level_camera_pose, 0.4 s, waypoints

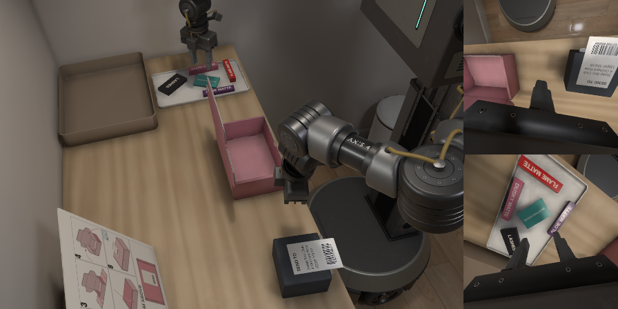R -126 852 1138, 0 100 0, 85 0 -52, 49. L 110 818 572, -4 99 16, -2 16 -99, 0. Camera 1770, -2 76 65, 100 3 0
R468713534500600500585500448049 L528704393496599516498516401000

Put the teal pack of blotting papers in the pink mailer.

R469716537500600500560500420054 L527704393496599516498516401000
